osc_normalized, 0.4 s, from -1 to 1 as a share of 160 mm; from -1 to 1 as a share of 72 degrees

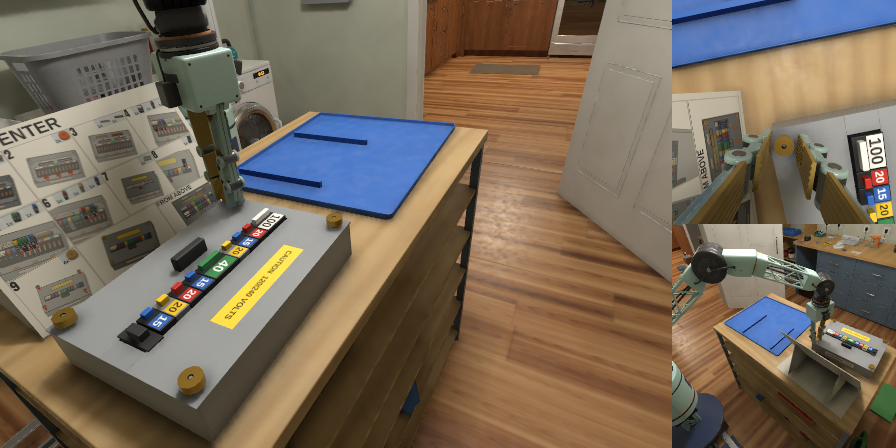R 779 -596 982, 0 0 -100, 96 -28 0, 35. Base. Camera 1304 -1033 1312, -46 70 -55, 86 50 -9

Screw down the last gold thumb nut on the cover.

[0.000, 0.000, 0.000, 0.000, -0.001, 0.480, 0.60, 0.000, 0.000, 0.000]
